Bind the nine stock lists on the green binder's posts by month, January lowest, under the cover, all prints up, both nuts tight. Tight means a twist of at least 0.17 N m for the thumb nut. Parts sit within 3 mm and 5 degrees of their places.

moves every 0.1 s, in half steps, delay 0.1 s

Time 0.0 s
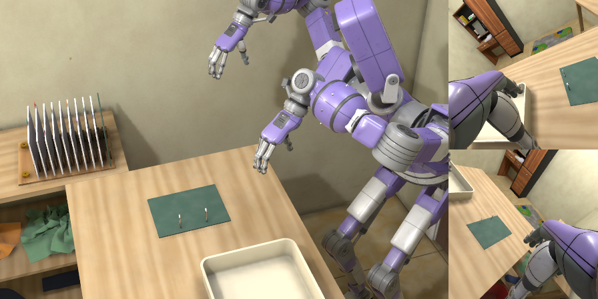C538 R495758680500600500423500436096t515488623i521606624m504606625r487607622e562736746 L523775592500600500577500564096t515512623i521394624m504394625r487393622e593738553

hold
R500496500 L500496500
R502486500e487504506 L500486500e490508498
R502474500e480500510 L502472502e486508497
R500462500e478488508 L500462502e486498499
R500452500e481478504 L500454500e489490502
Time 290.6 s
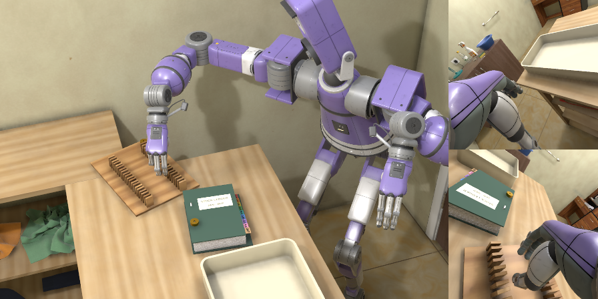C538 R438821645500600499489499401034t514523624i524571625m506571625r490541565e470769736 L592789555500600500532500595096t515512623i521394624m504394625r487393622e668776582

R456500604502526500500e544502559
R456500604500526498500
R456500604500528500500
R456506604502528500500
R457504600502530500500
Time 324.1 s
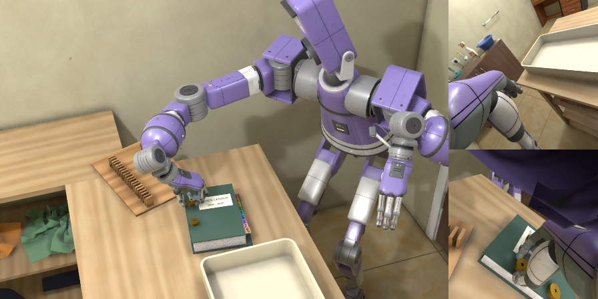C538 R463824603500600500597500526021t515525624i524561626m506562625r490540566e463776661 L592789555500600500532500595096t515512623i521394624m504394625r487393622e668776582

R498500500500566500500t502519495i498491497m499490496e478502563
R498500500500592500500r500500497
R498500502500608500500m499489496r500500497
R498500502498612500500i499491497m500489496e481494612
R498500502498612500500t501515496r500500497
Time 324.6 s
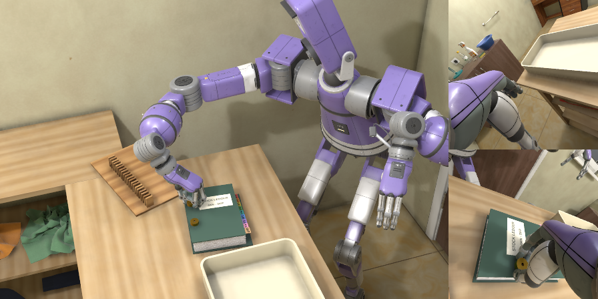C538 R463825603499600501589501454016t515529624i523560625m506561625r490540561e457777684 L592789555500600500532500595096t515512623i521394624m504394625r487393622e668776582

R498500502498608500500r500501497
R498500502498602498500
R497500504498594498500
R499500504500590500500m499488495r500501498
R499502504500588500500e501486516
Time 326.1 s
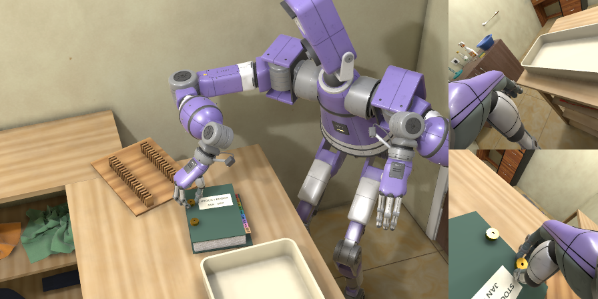C538 R463825603500600499410500456016t515530624i524560625m506561626r490543556e457779685 L592789555500600500532500595096t515512623i521394624m504394625r487393622e667776581

R501500504502496500500t501510497i498494498m500491496
R501498504500492500500t500503499i500498499m500497499
R502498502500490500500t500499500i500501500m500501500
R502498502500486500500t500499500i500501500m500501500
R502498502502474500500t499498500i500501500m500502500
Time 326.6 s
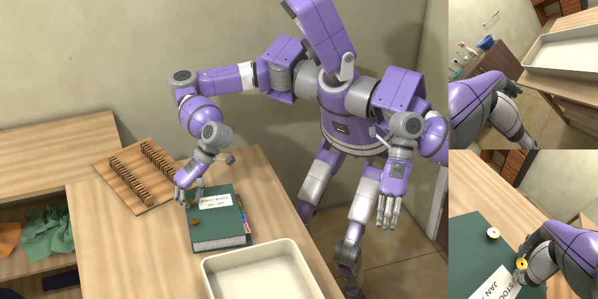C538 R463824603500600499413500451019t516528624i525562626m506563626r490543556e457779687 L592789555500600500532500595096t515512623i521394624m504394625r487393622e667776582

R500498502500458500500t499498500i500501500m500502500
R500500500500430500500t499494500i500507499m500508499r500499502
R500500500500404500500t500495500i499508499m500507499r500499505e501484567
R500500502500398500500t500497500m500505499r500497506
R498498502498402500500i499502500m500501500r500498506
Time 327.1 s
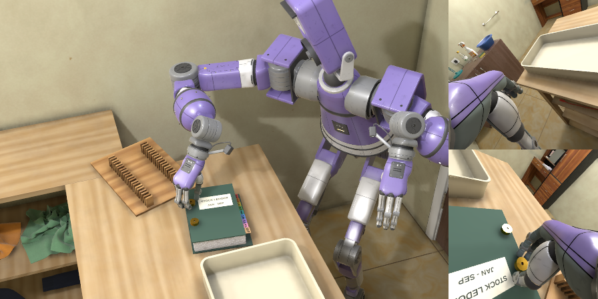C538 R463824603500600501455500410032t515523624i524570625m506571625r490542559e457776700 L592789555500600500532500595096t515512623i521394624m504394625r487393622e667776582

R498500500498408498500r500499505
R498498500498408498500r500500504
R498500500500404500500
R500500500500400502500
R500500498500398500500e499510433
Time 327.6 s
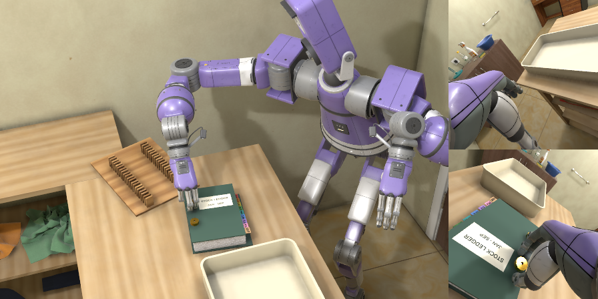C538 R463824604500600501538501408033t515523624i523570625m506571625r490540566e457778696 L592789555500600500532500595096t515512623i521394624m504394625r487393622e667776582

R502502498500410500500
R502502500498428500500t500502501i500498501m500496500
R500502502500450500500t500504501i500497501m500495500
R500502500500468500500t500504500i500496500m500495500
Rt500506500i500493500m500495500
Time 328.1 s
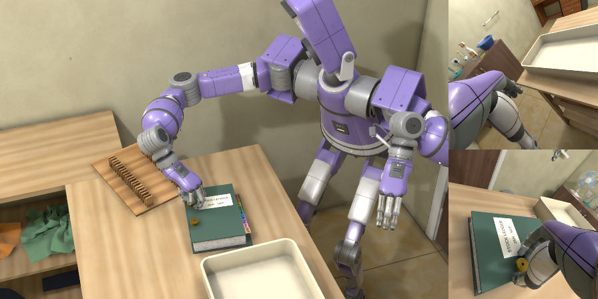C538 R463824604501600500587499450028t515525625i523568626m506567625r490540566e458780682 L592789555500600500532500595096t515512623i521394624m504394625r487393622e667776582

R500500500t500506500i500494500m500495500
Rt500505500i500494500m500495500
Rt500500499i500493500m500499500
Rt500500499i500493499m500500499
Rt500508498i500497499m500495498
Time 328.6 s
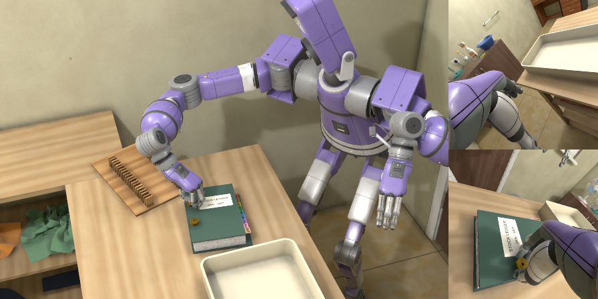C538 R463824604501600500588499453019t515528625i524561626m506564626r490540566e458780682 L592789555500600500532500595096t515512623i521394624m504394625r487393622e667776582

Rt501515496i499496497m500492497r500500498
R498500500500504500500t502521494i498493497m499490496r500500497
R498500500500526500500t501515496i499494498m499492497
R500500500500550500500r500500497
R500500500500576500500i499493498r500500497e495486568
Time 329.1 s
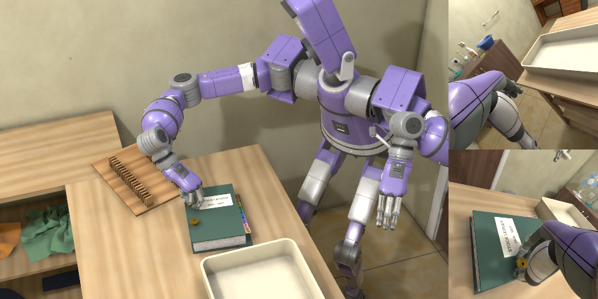C538 R463825604500600500579500438016t515531624i524561626m506563626r490540563e457780687 L592789555500600500532500595096t515512623i521394624m504394625r487393622e667776582

R500500500500592500500t501515496m500491497
R500500502500596500500t501516495i498492497r500501497
R498500502500594500500t501519494i498491497m500489496
R500500502500594500500m500488495r500501497
R500500502500592500500i498490497
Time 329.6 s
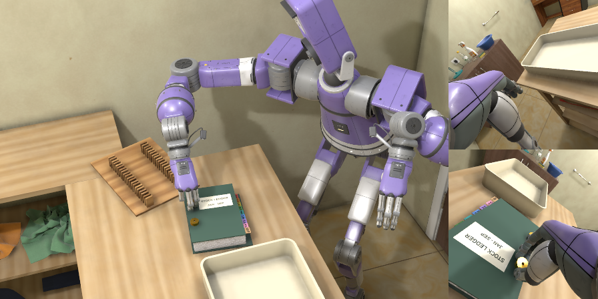C538 R463825604500600501506501400016t515532624i524561626m507564626r490541558e457776701 L592789555500600500532500595096t515512623i521394624m504394625r487393622e668776582

R500502502500594500500r500501498
R498502502500596500500e497498471
R498500502500600500500
R498500502502600500500t502518494i498490496r500501499
R498500502502588500500
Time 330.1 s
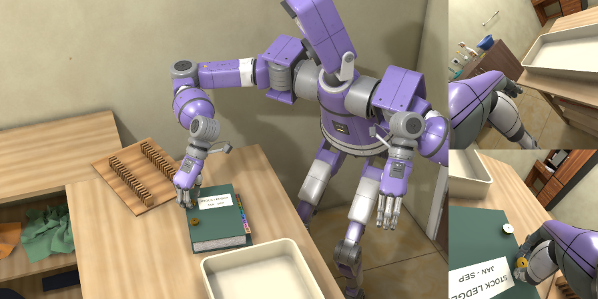C538 R463825603501600499428500431016t516532624i524561626m507564626r490542556e457777693 L592789555500600500532500595096t515512623i521394624m504394625r487393622e667776582

R500500502502572502500
R499500504500542502500
R500500502500518500500
hold
R500500502502500500500
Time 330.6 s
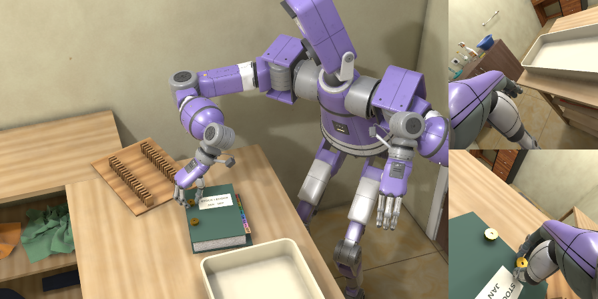C538 R463825603500600499408500460016t517532624i524561625m507563626r490543556e457779684 L592789555500600500532500595096t515512623i521394624m504394625r487393622e667776582

hold
Rt500515495i498491497m499490496
R499498504500496500500t500507498i499496499m499496498
R499498504500490500500t500499500i500501500m500501500
R500498502502488498500t500499500i500501500
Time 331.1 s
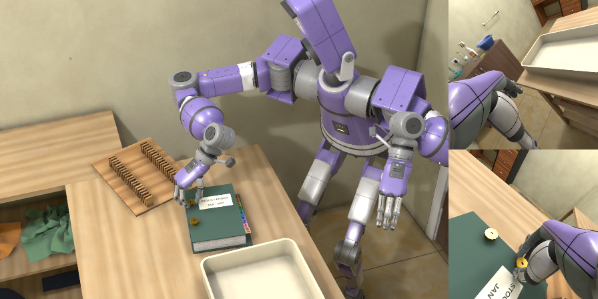C538 R463825603499600499409499458018t517531624i524562626m507564626r490543556e457778685 L592789555500600500532500595096t515512623i521394624m504394625r487393622e667776582

R500496502502488498500t499498500i500501500m501502500
R500498502500478500500t499498500i500501500m500502500
R500498500498462500500t499496500i500504500m500504500r500500501e497486538
R500500500500436500500t499493500i499508499m499505500r500498505
R500500500500408500500t499495500i499507499r500499505
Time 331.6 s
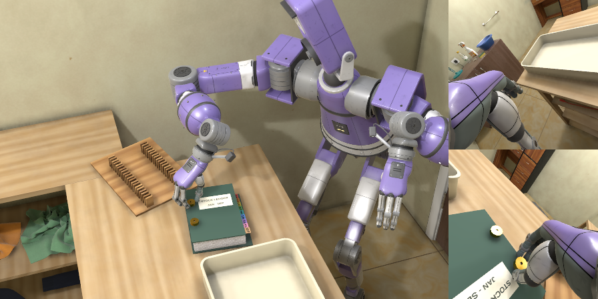C538 R463824604500600500426500433027t516526625i524567626m507569626r490542557e457776692 L592789555500600500532500595096t515512623i521394624m504394625r487393622e667776582

R500500502500396500500i500503500r500499505
R500498502498400500500t499500500r500499505
R500500500498404498500i500499500m500500499r500499505
R498500498498406498500
R498498498498408500500
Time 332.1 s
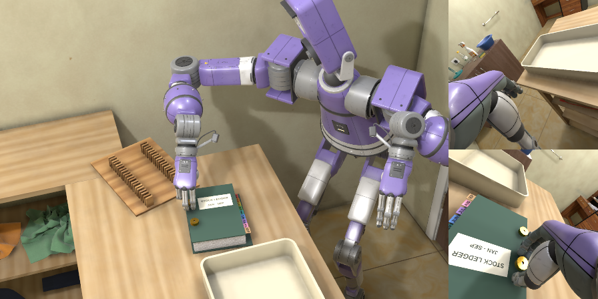C538 R463824604500600501506501400032t515523625i524570625m506570625r490540565e457776702 L592789555500600500532500595096t515512623i521394624m504394625r487393622e667776582

R498498498498404500500e497502463
R500500500500400500500
R500500498500394500500
R502502498500394500500
R502502498500404500500
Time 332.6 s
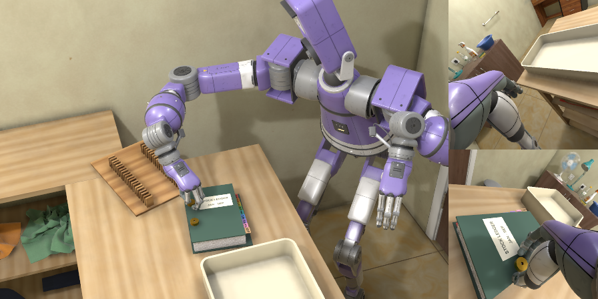C538 R463824604500600500582500443032t515523625i524570625m506570625r490540566e457778685 L592789555500600500532500595096t515512623i521394624m504394625r487393622e667776582

R500502500500424500500t500503500i500499500m500498500
R500502500500446502500t500506500i500496500m500496500
R500502500500464502500m500496500e507492463
R500502500502482502500t500505500i500496500m500496500
Rt500500499i500496500m500496500
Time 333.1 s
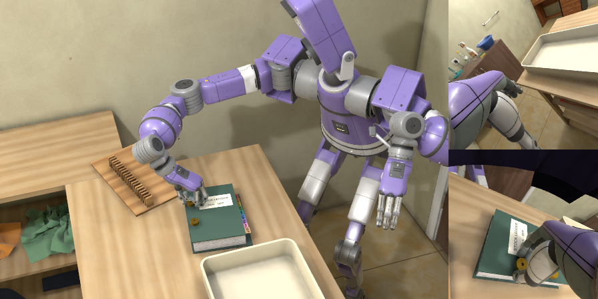C538 R463824604500600500599500485023t515528625i524566625m506566625r490540566e460778672 L592789555500600500532500595096t515512623i521394624m504394625r487393622e668776582

Ri500496500m500496500
Ri500496500m500496500
R500500500t500499500i500495500m500500501
Rm500501500
Rt500501500i500499499m500499499
R498500500500502500500t500508498i499497498m500495498r500500499
R498500500500522500500t501510498i499496498m500494498r500500497
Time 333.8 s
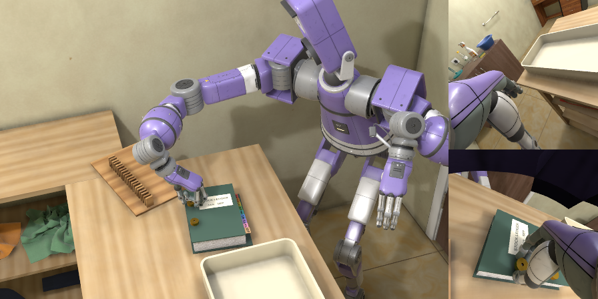C538 R463825604500600500599500485021t515527624i524562625m506563625r490540566e460778672 L592789555500600500532500595096t515512623i521394624m504394625r487393622e668776582

R500500500500546500500t500508498
R500500502498570500500t500508498i499495499r500500497
R498500502498590500500t501510498i499494499m499493498r500500497
R498500502500598500500t502512497i499493498m499492497e491488588
R498500500500598500500t502513496m499491496r500500497
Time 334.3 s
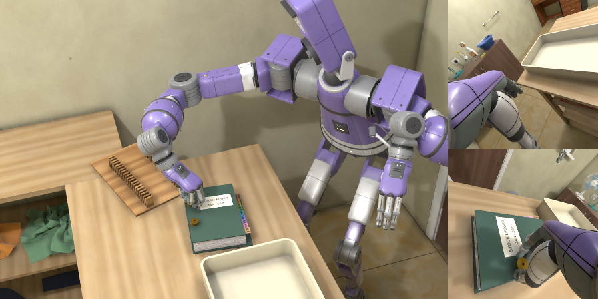C538 R463825604500600500576501435017t515530624i524561625m506563625r490541561e457778690 L592789555500600500532500595096t515512623i521394624m504394625r487393622e668776582

R498500502498598500500t502514496i498491497m500490496r500501497
R498500502498596500500
R500500502498592500500r500501498
R500500502500592500500r500501498
R500500502500592500500e499492496
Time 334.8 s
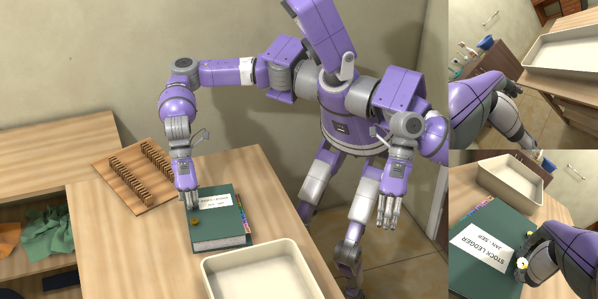C538 R463825603500600500500500400016t515531624i523561625m507563625r490542557e457776702 L592789555500600500532500595096t515512623i521394624m504394625r487393622e667776582

R500500502500596500500
R497500504500590500500
R497500504500574502500
R499500504500550502500
hold
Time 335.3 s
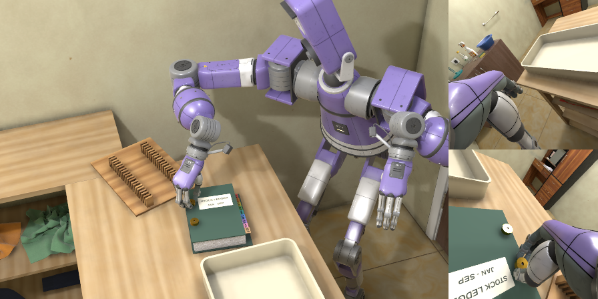C538 R463825603500600499432499427016t516531624i523561625m507563625r490542556e457776694 L592789555500600500532500595096t515512623i521394624m504394625r487393622e667776581

R499500504502506500500
hold
Rt501512496i499491497r500501500
R499498504502498500500t500506498i499496498m499495498
R499498504502492500500t500499500i499500500m500500501r500499500
